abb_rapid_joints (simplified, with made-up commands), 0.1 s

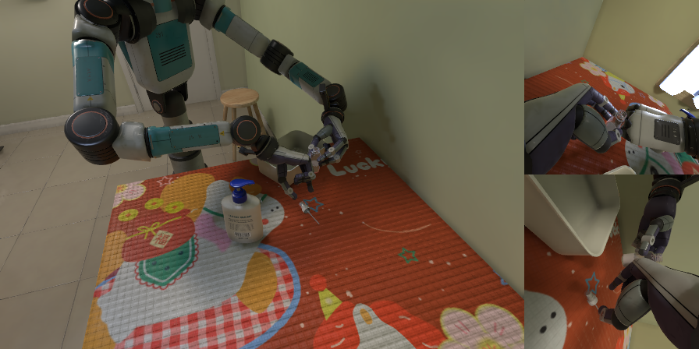R joints 55 45 -69 96 29 -43 -7, 628 -172 809, 51 -32 -80, 54 84 0, 17, tips 15 22 122, 15 73 123, 6 36 87, -8 32 78, -18 32 70. L joints 58 16 -60 56 116 -40 5, 633 -95 872, -34 -86 -39, -94 34 6, 21, tips 14 -29 121, 23 -64 123, 6 -66 122, -8 -29 64, -17 -31 56. Torso joints 378. Camera 834 -674 1319, -42 64 -64, 86 51 -6
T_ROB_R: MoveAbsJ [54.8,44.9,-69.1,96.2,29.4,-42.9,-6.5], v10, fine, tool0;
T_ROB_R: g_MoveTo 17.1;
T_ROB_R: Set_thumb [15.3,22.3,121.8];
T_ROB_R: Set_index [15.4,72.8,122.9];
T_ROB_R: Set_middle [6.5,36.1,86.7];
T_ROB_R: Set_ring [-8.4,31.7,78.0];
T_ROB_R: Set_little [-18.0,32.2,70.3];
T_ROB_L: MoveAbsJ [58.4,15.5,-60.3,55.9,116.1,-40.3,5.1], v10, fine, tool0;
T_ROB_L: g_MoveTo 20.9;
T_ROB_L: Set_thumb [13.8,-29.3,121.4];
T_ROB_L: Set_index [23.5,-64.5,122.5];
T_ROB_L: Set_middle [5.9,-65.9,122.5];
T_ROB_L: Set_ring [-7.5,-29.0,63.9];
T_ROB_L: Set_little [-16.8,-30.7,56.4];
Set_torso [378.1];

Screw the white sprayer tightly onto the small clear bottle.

T_ROB_R: MoveAbsJ [54.8,44.3,-70.3,93.9,28.9,-40.8,-6.3], v100, fine, tool0;
T_ROB_R: g_MoveTo 17.4;
T_ROB_R: Set_thumb [15.3,23.3,121.7];
T_ROB_R: Set_index [15.3,73.2,122.9];
T_ROB_R: Set_middle [6.3,36.2,86.1];
T_ROB_R: Set_ring [-8.5,31.6,77.5];
T_ROB_R: Set_little [-17.4,32.5,70.8];
T_ROB_L: MoveAbsJ [58.3,15.4,-60.3,55.7,116.2,-40.4,4.9], v10, fine, tool0;
T_ROB_L: g_MoveTo 5.9;
T_ROB_L: Set_thumb [16.8,-55.2,110.5];
T_ROB_L: Set_index [21.5,-49.7,118.5];
T_ROB_L: Set_middle [5.4,-52.5,117.2];
T_ROB_L: Set_ring [-7.9,-28.9,63.1];
T_ROB_L: Set_little [-16.1,-30.7,57.2];
